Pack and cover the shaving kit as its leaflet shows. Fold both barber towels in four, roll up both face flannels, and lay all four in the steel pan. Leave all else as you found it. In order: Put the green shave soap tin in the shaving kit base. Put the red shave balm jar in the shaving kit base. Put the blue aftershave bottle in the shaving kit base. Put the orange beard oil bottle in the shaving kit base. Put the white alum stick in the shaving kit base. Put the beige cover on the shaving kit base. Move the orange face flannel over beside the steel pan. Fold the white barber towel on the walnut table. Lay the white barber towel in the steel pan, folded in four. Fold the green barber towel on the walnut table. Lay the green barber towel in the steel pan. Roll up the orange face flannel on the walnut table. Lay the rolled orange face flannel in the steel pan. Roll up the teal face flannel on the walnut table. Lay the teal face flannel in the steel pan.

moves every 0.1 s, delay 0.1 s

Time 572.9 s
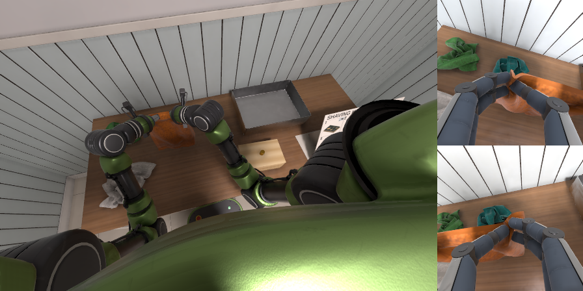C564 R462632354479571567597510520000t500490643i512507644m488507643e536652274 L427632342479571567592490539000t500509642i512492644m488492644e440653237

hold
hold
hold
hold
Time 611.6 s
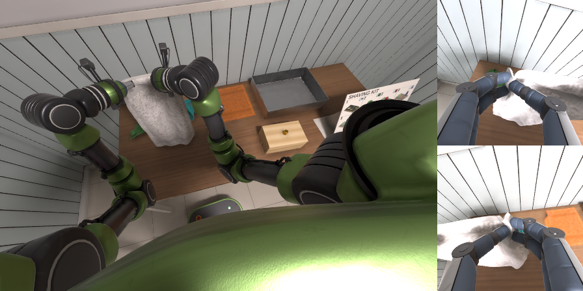C564 R456595361475558578596507526000t500491642i512508645m488508644e514641296 L418595349475557578593493535000t500507642i512492645m488492645e428643269

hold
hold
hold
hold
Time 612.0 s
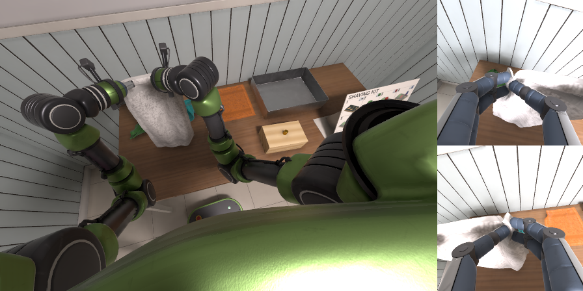C564 R456595361475558578596507526000t500491642i512508645m488508644e514641296 L418595349475557578593493535000t500507642i512492645m488492645e428643269

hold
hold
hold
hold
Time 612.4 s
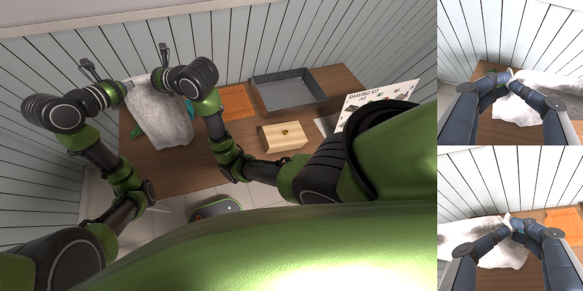C564 R456595361475558578596507526000t500491642i512508645m488508644e514641296 L418595349475557578593493535000t500507642i512492645m488492645e428643269

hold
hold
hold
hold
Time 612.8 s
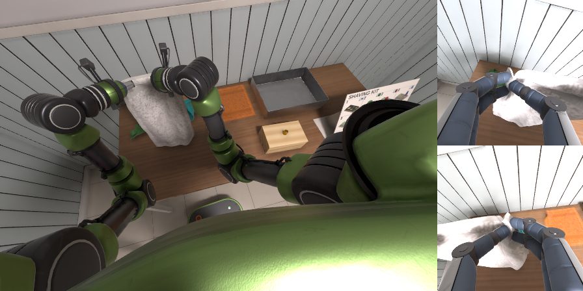C564 R456595361475558578596507526000t500491642i512508645m488508644e514641296 L418595349475557578593493535000t500507642i512492645m488492645e428643269

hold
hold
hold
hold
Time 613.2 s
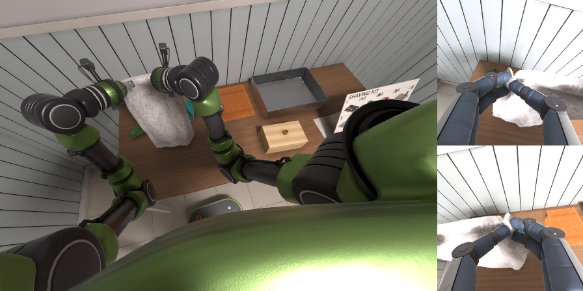C564 R456595361475558578596507526000t500491642i512508645m488508644e514641296 L418595349475557578593493535000t500507642i512492645m488492645e428643269

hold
R501499501 L501499501
R500498504 L500498504
R499496510 L500496510500499499500
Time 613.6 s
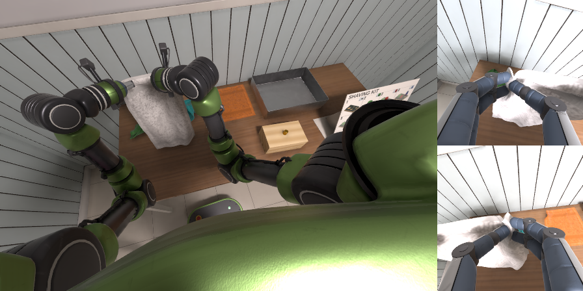C564 R456595362475558578596507526000t500491642i512508645m488508644e514641296 L418595349475557578593493535000t500507642i512492645m488492645e427643269

R499495517 L499495516
R498494524 L498493523501499498500
R497493528 L497493529501498498500
R497495530 L497495531501498497500
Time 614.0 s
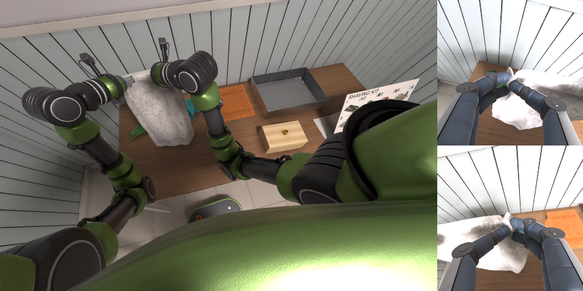C564 R456594366475558578596507526000t500491642i512508645m488508644e513639299 L418594354475558578593492536000t500507642i512493645m488492645e427642272

R498499529499500500500 L498499529499498497500
R500506522497500499500 L500506521497499497500
R503513513495500499500 L503513512495499498500
R506518499494500498500 L506518499495500498500
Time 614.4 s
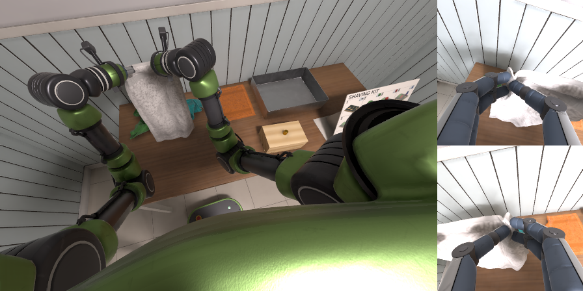C564 R455593375476559577596507525000t500491642i512508645m488508644e513636304 L417593363475559577592489538000t500507642i512493645m488492645e427639276

R509520488493500498500 L509519488494500498500
R511520478493500498500 L511520479494500498500
R512520473493500498500 L512520474493500498500
R512520471494500498500 L512520471493500498500
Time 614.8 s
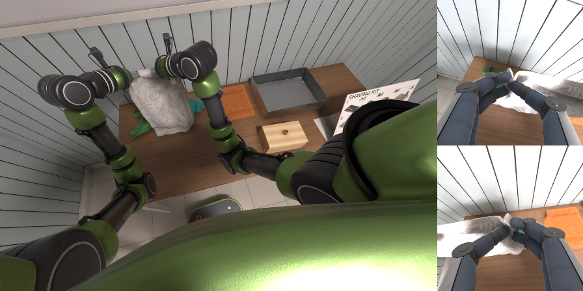C564 R457600373477565572597507525000t500491642i512508645m488508644e516639301 L419600360477565572592490539000t500507642i512493645m488492645e429641273

R512520471494500498500 L512520471493500498500
R512520471493500498500 L512520470493500498500
R512521471493500498500 L511521471493500497500
R511522471492500497500 L511522471492500497500
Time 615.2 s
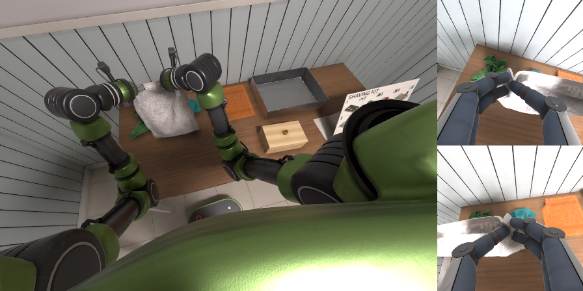C564 R460606365478570568597506525000t500491642i512508645m488508644e518642297 L422606353478570568591490540000t500507642i512493645m488492645e431644268

R511522471492500497500 L510522471492500497500
R510522471491500497500 L510522471492500497500
R510522471491500497500 L510522471492500497500
R510522471491500497500 L510522471491500497500
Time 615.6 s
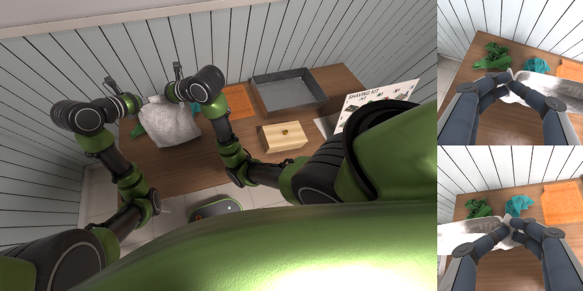C564 R464614355480577561597506524000t500491642i512508645m488508644e522645290 L426614343481577561591491540000t500507642i512493645m488492645e433648259

R510522471491500497500 L510522471491500498500
R510522471492500497500 L510522471491500497500
R510523472492500497500 L510522472491500497500
R510523472491500497500 L509523472491500497500
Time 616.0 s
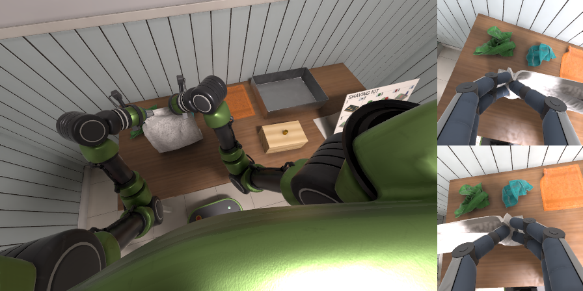C564 R466621346483583554597505524000t500491642i512508645m488508644e526648285 L428621334483583554591492541000t500507642i512493645m488492645e435650252

R509524473491500497500 L509525474491500497500
R509526474491500497500 L508526476491500497500
R508527475491500497500 L508527477490500497500
R508527476490500497500 L508528477490500497500
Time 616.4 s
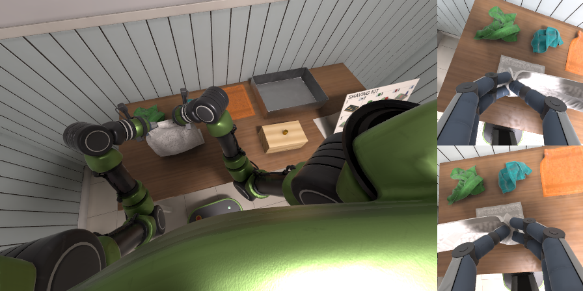C564 R469629338486588546597504523000t500491642i512508645m488508644e531650279 L431630326486588545591493542000t500507642i512493645m488492645e438652244

R508528476490500497500 L508528476490500497500
R508528477490500497500 L509528476490500497500
R508528477490500497500 L509528475491500497500
R508528477490500497500 L509527475491500497500
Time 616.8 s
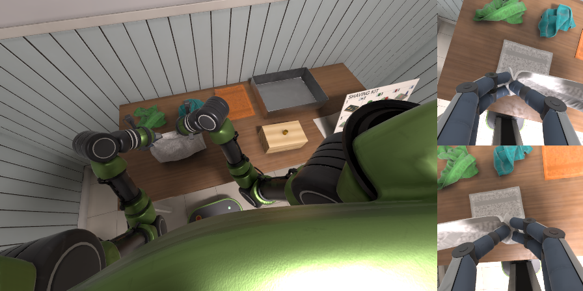C564 R471638330489593536597503523000t500491642i512508645m488508644e536652274 L433639319488593536590495543000t500507642i512493645m488492645e440653236

R508527477491500497500 L508527476491500497500
R507525479492500498500 L507524478492500497500
R507522482493500498500 L506521482493500498500
R505516487495500499500 L505516486495500498500
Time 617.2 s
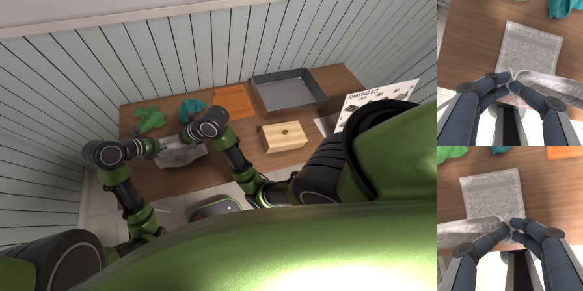C564 R474647324491596527597502523000t500491642i512508645m488508644e541653269 L436647311491596527590496543000t500507642i512493645m488492645e443653228

R503510491496500499500 L503510491496500499500
R502505494 L502505495
hold
hold
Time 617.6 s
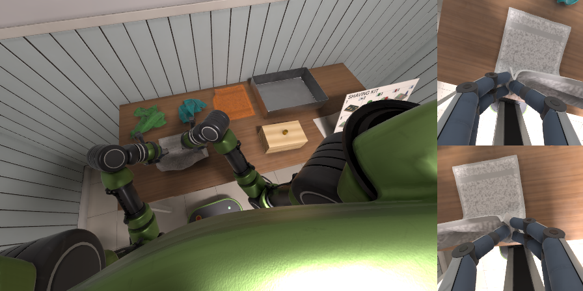C564 R474650321492597523597502522000t500491642i512508645m488508644e543653267 L436650309492597523590497543000t500507642i512493645m488492645e443653226

hold
hold
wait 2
R500500501 L500500500
R499502503 L499502503
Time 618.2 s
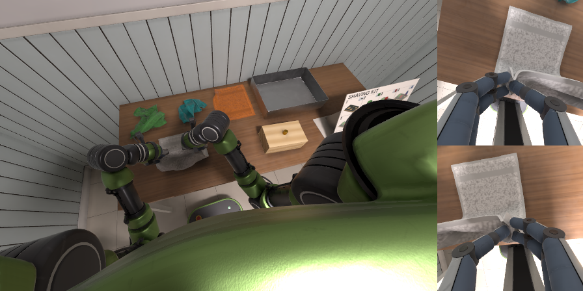C564 R475651321493597523597502522000t500491642i512508645m488508644e543653267 L437651309493597523590497543000t500507642i512493645m488492645e443653226

R498505508 L498505508
R496508514 L496508514500501500500
R494512520 L494512520500502500500
R493515525 L492514524500502501500
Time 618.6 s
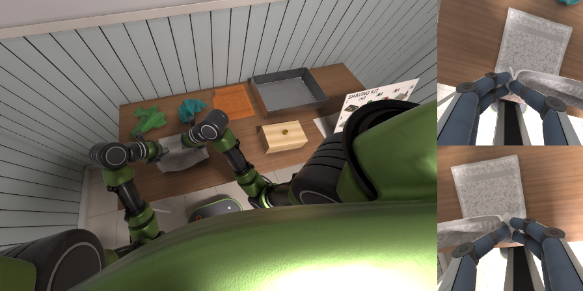C564 R474652324493597523597502522000t500491642i512508645m488508644e542653268 L436652312493597523590497543000t500507642i512493645m488492645e443653227

R492516527 L492516527500502501500
R491517528 L491517529501502501500
R492517528 L491518529500503501500
R492518528 L491518529
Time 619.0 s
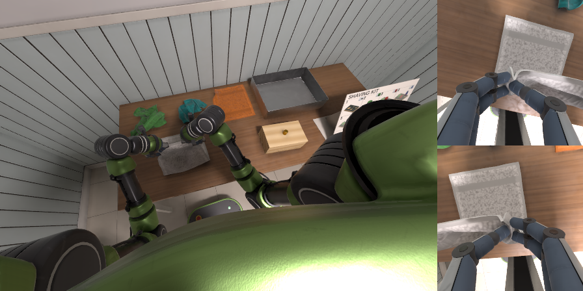C564 R471658332493597522597502522000t500491642i512508645m488508644e540653271 L433658320493597523591498541000t500507642i512493645m488492645e442653232

R492520527 L492520528500503500500
R492522526500499500500 L492521527500503500500
R492524525 L493523525
R493525524499499499500 L493524524499502501500
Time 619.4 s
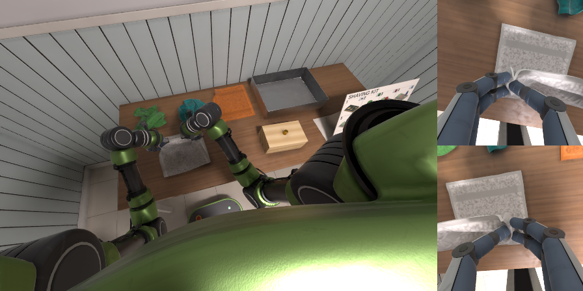C564 R468665342493597522597502523000t500491642i512508645m488508644e537652275 L430665330493597522593498537000t500507642i512493645m488492645e439653239

R494526523499499499500 L493526523499503501500
R493525523 L493526523499503500500
R494526523499498500500 L493526523499503500500
R493526523 L493526523499503500500t500486493
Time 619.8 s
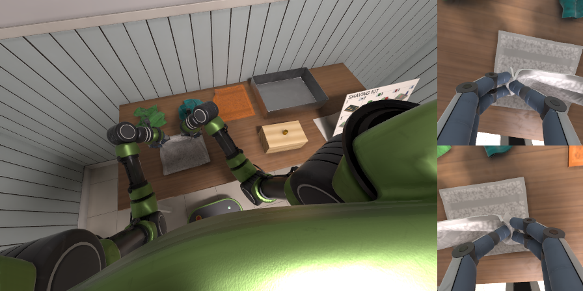C564 R466673349494598521597501524000t500491642i512508645m488508644e536651278 L428672337493598521594499535000t500507642i512493645m488492645e438652242

R494526522499498500500 L493526523499503500500
R493527521 L493527522498503500500
R494527521499499499500 L493527521
R494528521499499499500 L494528520498502500500
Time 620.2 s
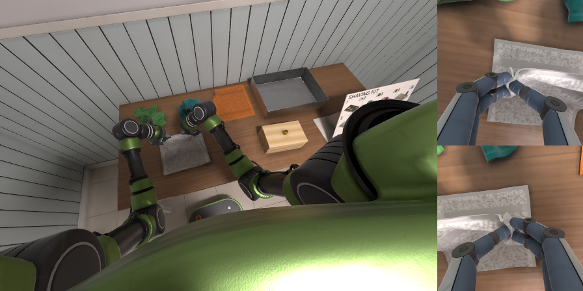C564 R463682357494598519597501526000t500491642i512508645m488508644e533650283 L425682345494598519595500532000t500507642i512493645m488492645e436651249

R494528520499498499500 L494528520499502500500
R494527519499498499500 L494528520499502500500
R495525517 L494525519499502500500
R496521515499499500500 L495522515499502500500
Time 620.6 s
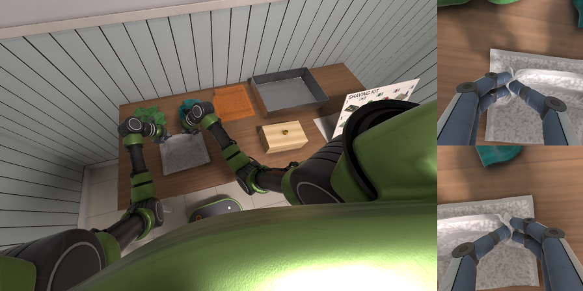C564 R462690362495598518596500528000t500491642i512508645m488508644e531649286 L424690351495598518595500530000t500507642i512493645m488492645e435650253

R498516511 L497515511
R498509507 L499510506
R499505503 L500504503
R500502501500500500500
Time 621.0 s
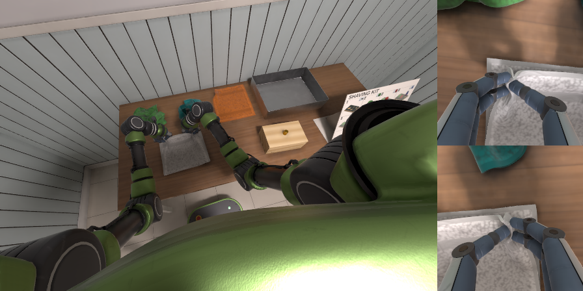C564 R461695366495598517596501528000t500491642i512508645m488508644e529647289 L422695354495598517596500529000t500507642i512493645m488492645e434649257

L500500500
hold
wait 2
R501501500 L500501500
R501503500 L500503502
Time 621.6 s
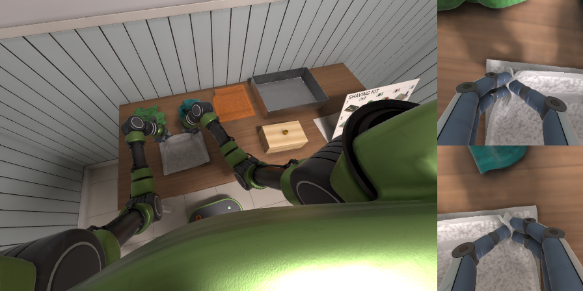C564 R461696366495598517596500528000t500491642i512508645m488508644e529647290 L422696355495598517596500529000t500507642i512493645m488492645e434648258

R501505501 L500505503
R500506501 L500506504
R500504501
hold
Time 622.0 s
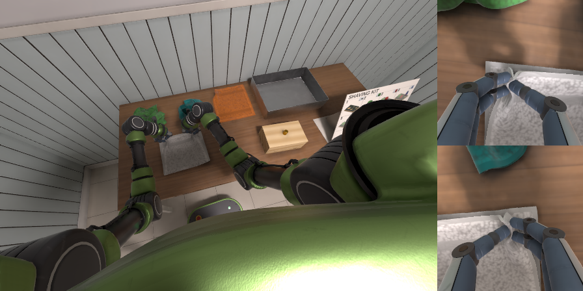C564 R461697367495598517596500528000t500491642i512508645m488508644e529647290 L422697356495598517596500528000t500507642i512493645m488492645e433648259

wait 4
R501500499 Lt500488494i500511495m500511495
R502500500 L499500499t500490496i500508497m500509497
R503499500 L498499498t500492497i500507497m500507497
R504499500t500510496i500493497m500493497 L497499498t500495498i500504498m500504498
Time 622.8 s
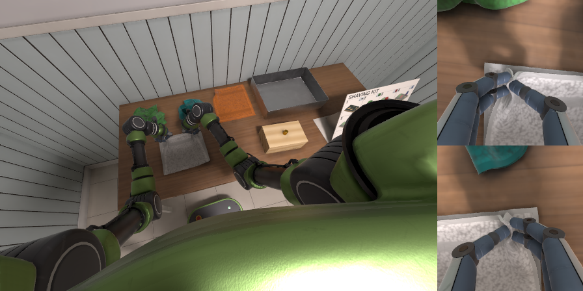C564 R461698367495598517596501528000t500491642i512508645m488508644e529647291 L422698356495598517596500528000t500507643i512492645m488492645e433648259

R504499500t500499500i500501500m500502500 L497499498t500503501i500497500m500497500
R504499500t500493503i500507502m500507502 L497499498t500509503i500492501m500493501
R504499500t500490503i500509502m500510502 L497499498t500510503m500492501
R504499501t500488503i500510501m500510502 L497499498t500512502i500491501m500491501
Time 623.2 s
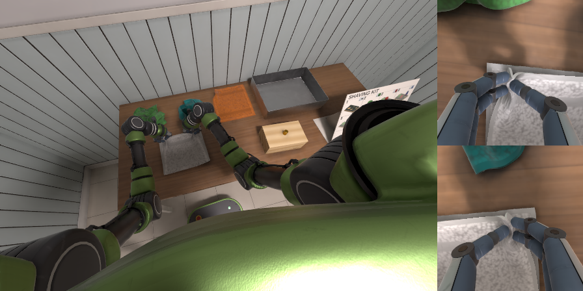C564 R462698367495598517596501528003t500489643i512510645m488510645e529647290 L421698356495598517596500529003t500509644i512490645m488490646e433648259

R504499501t500494501i500506500m500506501 L497499498t500506501i500495501m500495501
R504499501t500495500i500505500m500505500 L497500498t500506500i500494500m500495500
R504499500t500497500i500504500m500504500 L497500498i500496500m500496500
R505500500t500496500i500504500m500504500 L497500498t500505500i500495500m500495500
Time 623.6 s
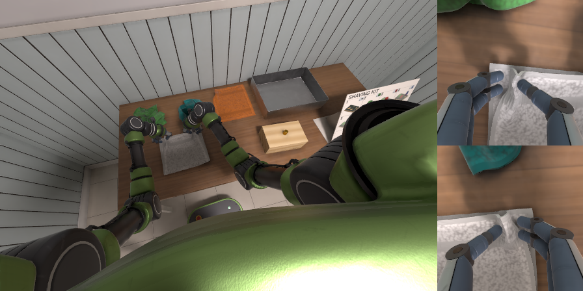C564 R463698368495598517596501528024t500479645i512520646m488520647e530647290 L420698355495598517596500529023t500521646i512481646m488481647e433648259

R505500500t500496500i500504500m500504500 L497499498m500496500
Rt500496500i500504500m500504500 L497499498t500504500i500495500m500495500
R504499500t500497500i500504500m500504500 L497499498t500503500
R504498500t500496500i500505500m500505500 L497498498t500505500i500495500m500495500
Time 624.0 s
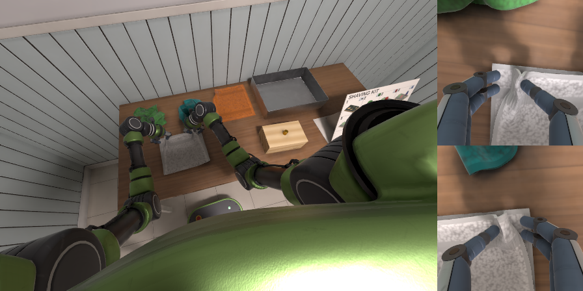C564 R464698368495598517596501528033t500474646i512524646m488524647e530647290 L419698355495598517596500528032t500525646i512476646m488476647e432648259

R505495500 L497495497
R506486499t500497500i500503500m500503500 L497486496i500497500m500497500
R507475498 L496475494m500498500
R509463496 L496462492t500501500
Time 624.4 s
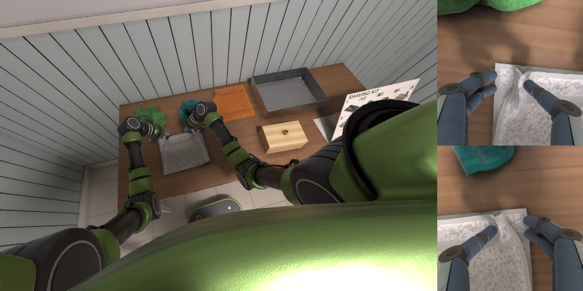C564 R465697368495598517596501528040t500471646i512528647m488528647e531648290 L418697354495598517596500528040t500529646i512472647m488472647e432648258

R509456495 L496455491
R508460495 L497460491
R506469496 L498470493
R504482498 L499482496
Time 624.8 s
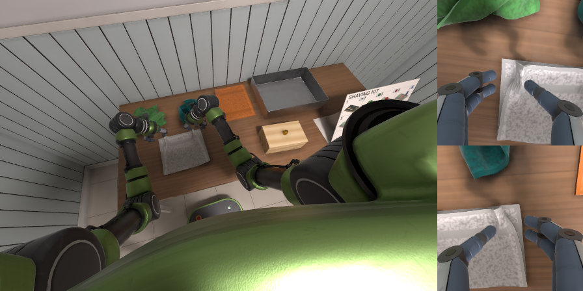C564 R468685367494598517596501528042t500470646i512529647m488529647e531648290 L416685352495598517596500529042t500530646i512471647m488471647e432648258

hold
hold
hold
hold
